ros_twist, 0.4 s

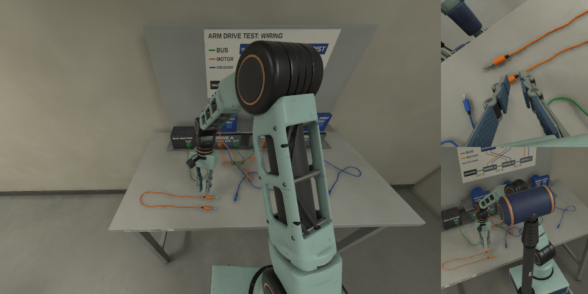R 380 227 78, -27 6 -96, 25 97 -1, 22. Base. Camera 4 139 663, 74 3 -67, 4 -100 0

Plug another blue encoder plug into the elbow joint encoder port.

twist: {linear: {x: -0.004, y: 0.006, z: -0.034}, angular: {x: 0.01, y: -0.01, z: 0.02}}
gripper: {position: 0.022}
cmd_vel: {linear: {x: 0.000, y: 0.000}, angular: {z: 0.000}}
